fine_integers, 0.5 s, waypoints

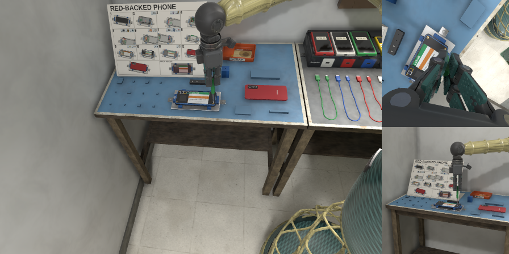R 709 -55 970, 0 -1 -100, -80 60 0, 6. Base. Camera 271 425 1585, 46 -37 -81, -72 -69 -9
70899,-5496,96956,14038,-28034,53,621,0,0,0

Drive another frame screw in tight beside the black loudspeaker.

70906,-5488,96986,14072,-27995,19,0,-2,0,5
